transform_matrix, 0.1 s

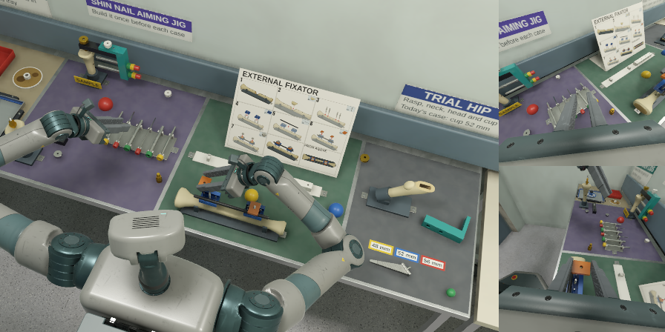R 505 47 175, 4 76 -65, 100 -4 1, 43. L 585 353 233, 68 -36 -64, -47 -88 0, 25. Base. Camera -350 -272 1635, 54 12 -83, 29 -95 6
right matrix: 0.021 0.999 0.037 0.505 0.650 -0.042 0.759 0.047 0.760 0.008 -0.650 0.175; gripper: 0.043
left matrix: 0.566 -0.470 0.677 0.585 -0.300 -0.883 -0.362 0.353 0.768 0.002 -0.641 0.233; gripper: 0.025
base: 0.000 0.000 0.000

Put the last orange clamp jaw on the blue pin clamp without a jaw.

right matrix: -0.006 1.000 -0.003 0.495 0.656 0.006 0.754 0.027 0.754 0.002 -0.656 0.161; gripper: 0.033
left matrix: 0.567 -0.470 0.677 0.586 -0.300 -0.883 -0.361 0.353 0.767 0.001 -0.641 0.233
